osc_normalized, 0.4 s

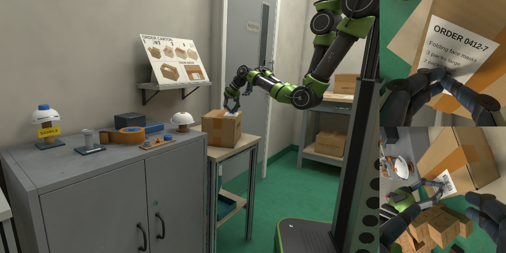R 489 -276 296, 39 64 -67, -34 -57 -75, 60, tips 0 -39 145, 12 38 146, -12 38 146. L 544 -139 185, 1 -35 -94, 97 23 -7, 0, tips 0 6 146, 12 -6 146, -12 -5 147. Base. Camera 444 1206 436, 25 -94 -25, -97 -25 -1

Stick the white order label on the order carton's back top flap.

[0.000, 0.000, 0.000, 0.000, 0.000, 0.000, 0.05, 0.000, 0.000, 0.000, 0.000, 0.000, 0.000, 0.000, 0.000, 0.000, 0.014, 0.276, 0.072, 0.000, 0.000, 0.000, 1.00, 0.000, -0.039, -0.016, 0.000, 0.015, -0.009, 0.000, 0.030, -0.014, 0.000, 0.000, 0.000]
